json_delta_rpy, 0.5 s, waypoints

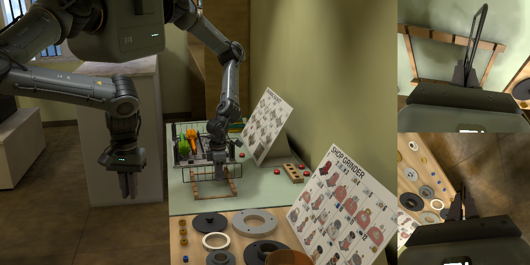R 251 -313 251, 0 0 -100, -94 -34 0, 12. L 225 229 48, 0 0 -100, 60 -80 0, 8. Base. Camera 895 -990 742, -50 80 -34, 86 51 -4

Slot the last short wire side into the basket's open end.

{"right": {"position": {"x": -0.5, "y": 0.5, "z": -0.2}}, "left": {"position": {"x": -107.8, "y": 138.0, "z": 79.1}, "rotation": {"roll": 0.0, "pitch": 0.1, "yaw": 0.0}, "grip": 0.00}, "base": {"forward": 0.0, "left": 0.1, "turn_left": 0.0}}
